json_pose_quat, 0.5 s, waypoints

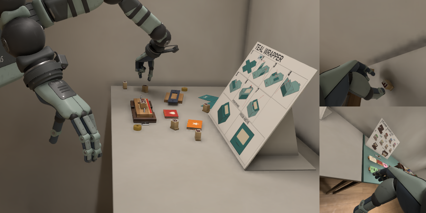R 483 -379 175, 0 0 -100, 94 -34 0, 81, tips 13 -10 103, 18 89 104, 3 90 105, -11 90 102. L 390 574 65, -1 -2 -100, 83 -56 0, 25, tips 12 -14 105, 12 -65 105, 5 -37 62, -9 -34 55. Base. Camera 738 -972 461, -17 93 -31, 98 19 4
{"right": {"position": [0.483, -0.379, 0.175], "rotation": [0.002, -0.820, -0.573, 0.001], "gripper": 0.081, "thumb": [0.013, -0.010, 0.103], "index": [0.018, 0.089, 0.104], "middle": [0.003, 0.090, 0.105], "ring": [-0.011, 0.090, 0.102]}, "left": {"position": [0.390, 0.574, 0.065], "rotation": [0.006, 0.882, 0.471, -0.009], "gripper": 0.025, "thumb": [0.012, -0.014, 0.105], "index": [0.012, -0.065, 0.105], "middle": [0.005, -0.037, 0.062], "ring": [-0.009, -0.034, 0.055]}, "base": [0.000, 0.000, 0.000]}

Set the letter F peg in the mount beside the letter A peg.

{"left": {"position": [0.392, 0.575, 0.024], "rotation": [0.003, 0.882, 0.471, -0.006], "gripper": 0.019, "thumb": [0.012, -0.018, 0.105], "index": [0.013, -0.061, 0.105]}}
